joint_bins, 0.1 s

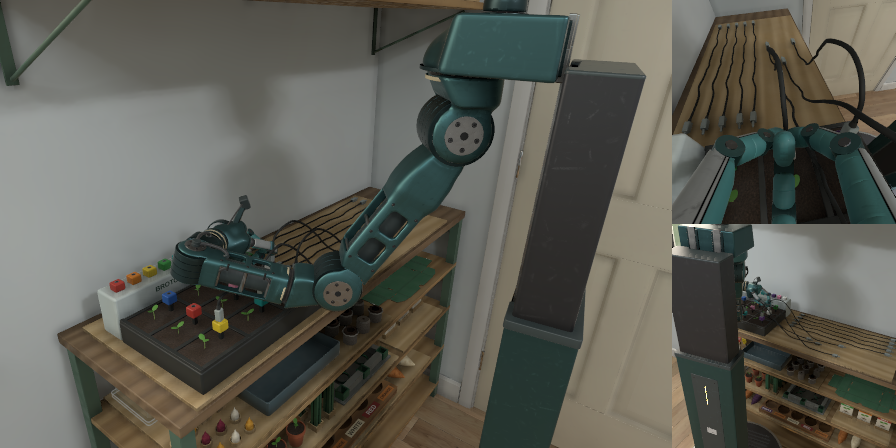R joints -31 27 80 -90 -105 -153, 457 4 983, -23 -83 -50, -73 49 -48, 3, tips 0 -7 152, 9 5 148, 11 -6 131. Torso joints 676. Base. Camera -101 779 1476, 41 -82 -41, -89 -46 3

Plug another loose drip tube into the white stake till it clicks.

128 128 127 128 128 128 21 128 128 128 128 128 128 128 128 128 128 128 128 128
